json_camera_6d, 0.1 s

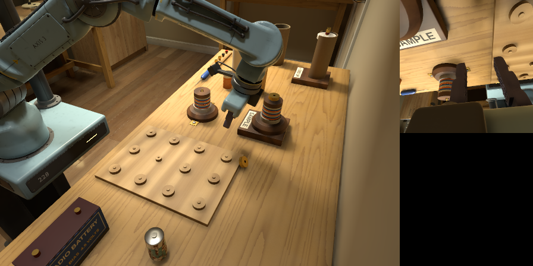R 87 -48 668, -20 68 71, -45 58 -68, 36. Camera 473, -2 -78 -63
{"arm": {"position": [0.087, -0.048, 0.668], "rotation": [0.870, 0.456, -0.187, -0.449, 0.578, -0.681], "gripper": 0.036}}

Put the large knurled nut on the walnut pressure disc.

{"arm": {"position": [0.105, -0.010, 0.644], "rotation": [0.853, 0.504, -0.136, -0.450, 0.577, -0.682], "gripper": 0.036}}
